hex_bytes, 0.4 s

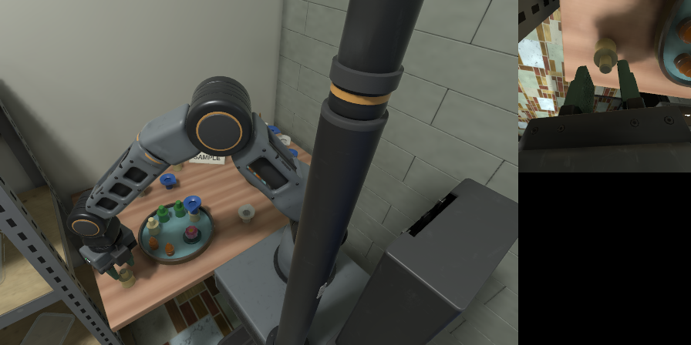R -313 625 376, -1 100 1, 53 0 85, 32. Base. Camera 704, 2 65 76, 100 -4 0

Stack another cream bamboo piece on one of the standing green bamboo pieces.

7E58198AA800800800A8C800800800
